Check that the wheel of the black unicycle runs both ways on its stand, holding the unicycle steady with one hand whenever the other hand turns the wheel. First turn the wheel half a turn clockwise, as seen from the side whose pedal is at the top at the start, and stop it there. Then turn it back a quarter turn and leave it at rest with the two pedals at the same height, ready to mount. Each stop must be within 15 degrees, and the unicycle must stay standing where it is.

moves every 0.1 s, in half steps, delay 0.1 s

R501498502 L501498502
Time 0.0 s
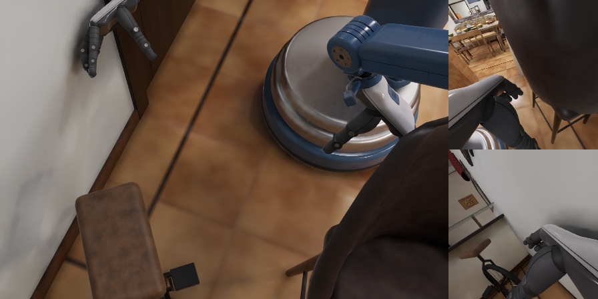C564 R444763447531538413407494464136t521485675i530648677m506649678r482650673l460647646e533738586 L591735363483594472404490524137t521515675i530352677m506351678r482350673l460353646e638611333

R501494502 L501492502
R501482502e498484494 L501480502e494482500
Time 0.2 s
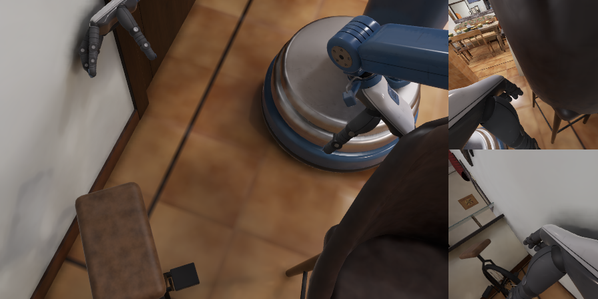C564 R443763447531538413407494464136t521485675i530648677m506649678r482650673l460647646e533738586 L591735363483594472404490524137t521515675i530352677m506351678r482350673l460353646e638611333

R501464502e498466494 L501464504e494466500
R501448502e499452496 L501450504e494452500
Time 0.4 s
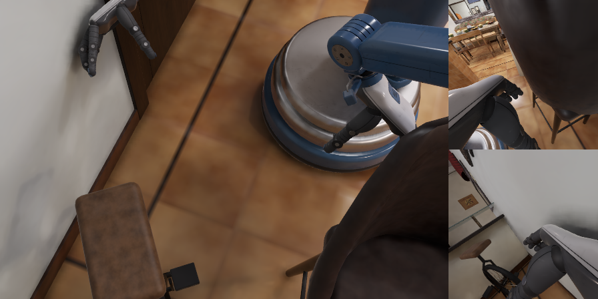C564 R443760447531538413407494464136t521485675i530648677m506649678r482650673l460647646e533735586 L591731363483594472404490524137t521515675i530352677m506351678r482350673l460353646e638608333

R501440504e496450500 L501440504e501448502
R501444502e496452500 L501444502e498450501
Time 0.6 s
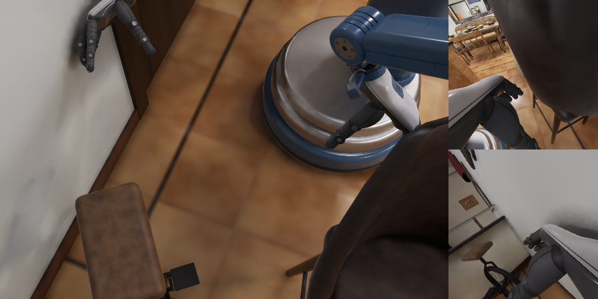C564 R443754447531538413407494464136t521485675i530648677m506649678r482650673l460647646e533730587 L591726363483594472404490525137t521515675i530352677m506351678r482350673l460353646e639603333

R501452502e496454495 L501452502e494454500
R503456501e500456494 L500456500e491456499
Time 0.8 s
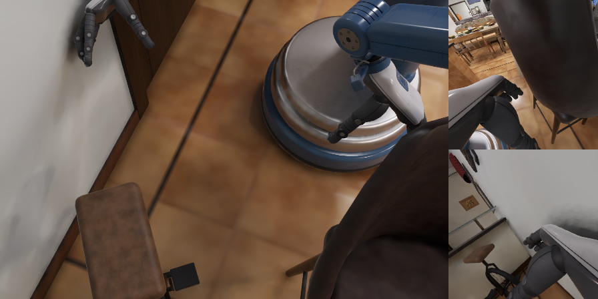C564 R443749447531538413407494464136t521485675i530648677m506649678r482650673l460647646e532725587 L591721363483594472404490524137t521515675i530352677m506351678r482350673l460353646e639599333

R503452501e500456494 L500452500e494454500
R503452501e498456494 L501452502e494454500
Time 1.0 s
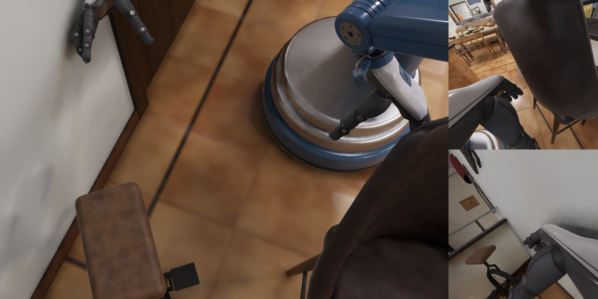C564 R444745447531538413407494464136t521485675i530648677m506649678r482650673l460647646e533721587 L591717363483594472404490524137t521515675i530352677m506351678r482350673l460353646e639594333

R501456502e498456494 L503456503e492456501
R501464502e500458489 L501464504e485460500
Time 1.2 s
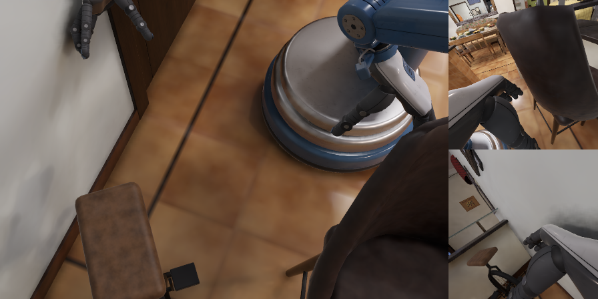C564 R444740447531538413407494464136t521485675i530648677m506649678r482650673l460647646e532716587 L591712363483594472404490524137t521515675i530352677m506351678r482350673l460353646e639590333

R501480502e502472488 L501478502e485472500
hold
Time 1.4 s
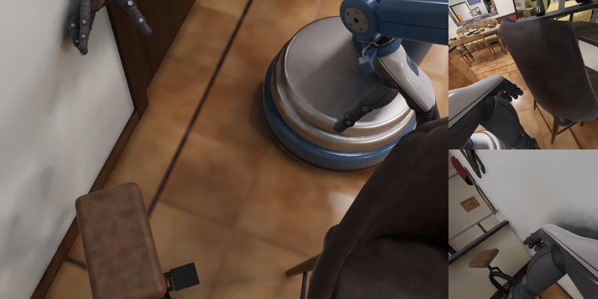C564 R444738447531538413407494463136t521485675i530648677m506649678r482650673l460647646e533713586 L591710363483594472404490524137t521515675i530352677m506351678r482350673l460353646e638586333

hold
hold
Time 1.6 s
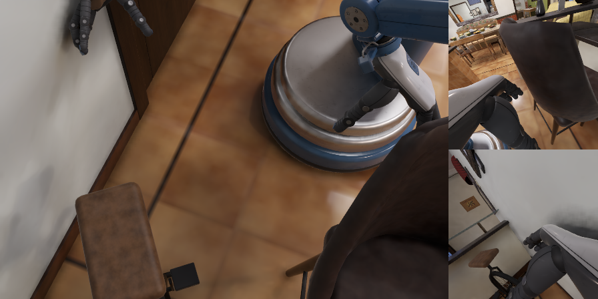C564 R444739447532538413407494464136t521485675i530648677m506649678r482650673l460647646e533713586 L591710363483594472404490524137t521515675i530352677m506351678r482350673l460353646e638586333

hold
hold
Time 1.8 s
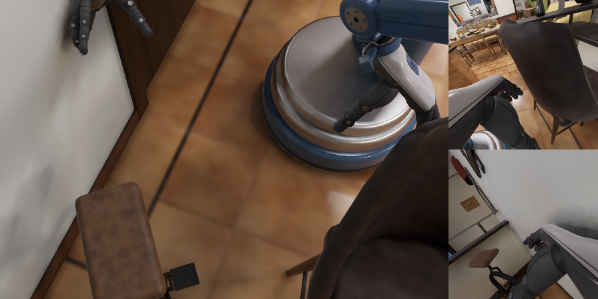C564 R444738447531538413407494464136t521485675i530648677m506649678r482650673l460647646e533713586 L591710363483594472404490524137t521515675i530352677m506351678r482350673l460353646e638586333

R503496497499500503500t500501500i500499500r500499500l500499500 L499496509501492504500e487486505
R504498490500500506500t500505502i500497501m500498500r500498500l500498501 L496496517505482507500e485474506
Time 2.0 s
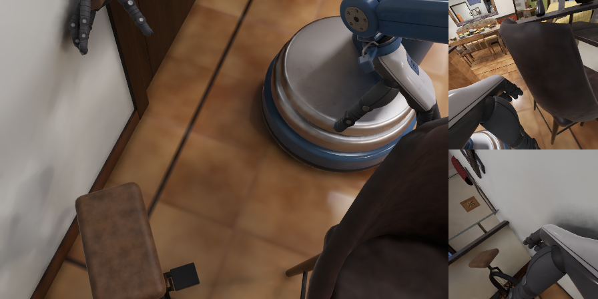C564 R444738447531538413407493464136t521485675i530648677m506649678r482649673l460646646e533713586 L591710363483594472403489523137t521515675i530352677m506351678r482350673l460353646e637586334

R509498479502498510500t500502501i500498501m500499500r500498500 L489492526511472511500e500482504
R510498470503498514500m500497500r500498500l500498501 L486488534516462513500e523502499
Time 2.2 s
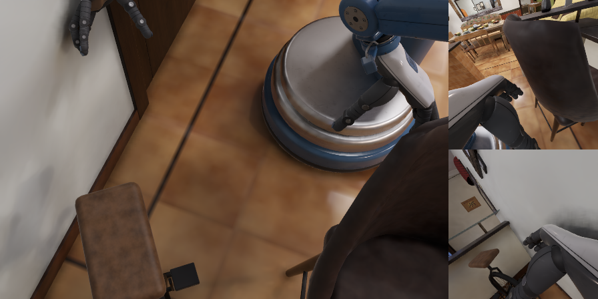C564 R444738445530540413408490463136t521488676i530647678m506648678r482648673l460645647e533713585 L590709365482595473402485514137t521515675i530352677m506351678r482350673l460353646e637583334

R514498460505496517500l500499501 L482486542519452516500
R517500450505496524500t500501500m500499500r500499500l500501499 L480486547523446519500
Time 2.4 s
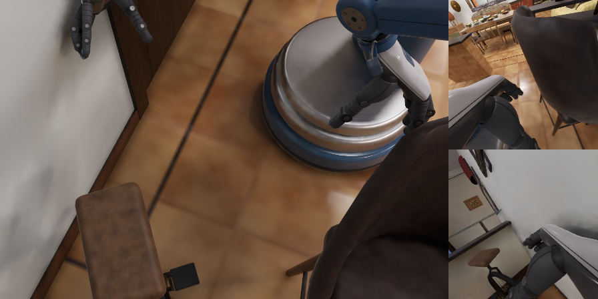C564 R445739441529543415409486462136t521487676i530644678m506646678r482647673l460644647e533714582 L588708369482595475402480497137t521515675i530352677m506351678r482350673l460353646e641585334

R520500442505496528500i500500499m500498500r500498500l500499500 L475482551523442521500
R525502434506496532500t500502501i500501500l500501499 L474482553526440522500
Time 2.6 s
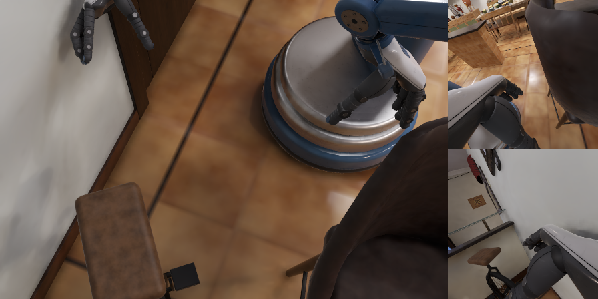C564 R447740435526547416411478460135t521489676i530643679m506646678r482646673l460644647e533714579 L586707374480596478406475475137t521515675i530352677m506351678r482350673l460353646e646587333

R527500427507496534500t500502500m500499500r500498500l500499501 L471480552526440522500
R526500425510496535500t500506501i500504499r500497500l500498502 L471478552528442521500
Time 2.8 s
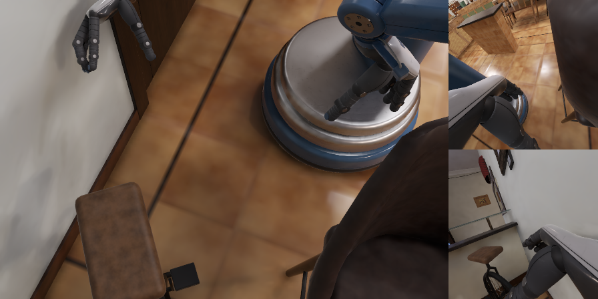C564 R449740428522552418415469458132t521490677i530642679m506645678r482645673l460645647e533715574 L583705380478596482416472454137t521515675i530352677m506351678r482350673l460353646e653590333

R529504422510496535500t500501500i500504499m500498500r500499500l500501500 L469476551527442519500
R527502422510496535500t500501500i500499499m500496500r500498500l501500500 L467476552529440519500e565554502
